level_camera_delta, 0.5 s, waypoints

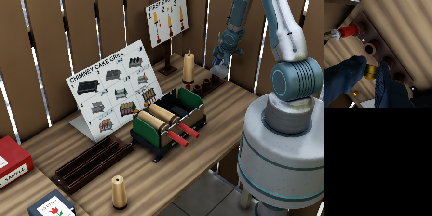R 240 1159 1634, -20 92 33, -18 29 -94, 20. Base. Camera 1325, 0 65 76, 100 0 0

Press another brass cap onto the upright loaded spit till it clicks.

R445415461510522562480
